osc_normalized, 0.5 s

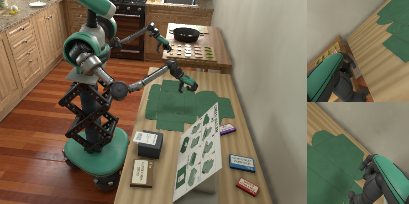R 645 -120 141, 8 2 -100, 99 12 9, 39, tips 15 8 120, 15 80 111, 6 44 74, -10 40 66, -21 39 60. L 461 400 161, 5 -1 -100, -99 9 -5, 39, tips 15 -8 120, 15 -80 111, 6 -44 74, -10 -40 66, -21 -39 60. Base. Camera 518 -1400 935, -5 82 -57, 99 10 5

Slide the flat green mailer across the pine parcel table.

[0.205, -0.577, -0.368, 0.015, -0.094, 0.136, 0.31, 0.001, 0.008, -0.017, 0.000, -0.003, -0.008, 0.000, -0.006, 0.001, -0.007, -0.001, 0.002, -0.001, 0.006, 0.000, 0.523, -0.474, -0.246, -0.007, -0.064, -0.094, 0.31, 0.001, -0.008, -0.017, 0.000, 0.003, -0.008, -0.002, 0.006, -0.003, 0.005, 0.000, -0.009, 0.010, -0.002, -0.004, 0.000, 0.000, 0.000]
